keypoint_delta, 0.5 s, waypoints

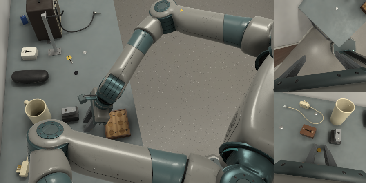R -211 1059 528, -45 89 -8, -19 0 98, 30. L -67 811 -17, 0 100 0, 47 0 88, 128. Base. Camera 1909, -1 84 54, 100 1 0

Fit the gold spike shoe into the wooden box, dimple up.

R503515499502501501502501501 L500500500499501500499500500 B500500500
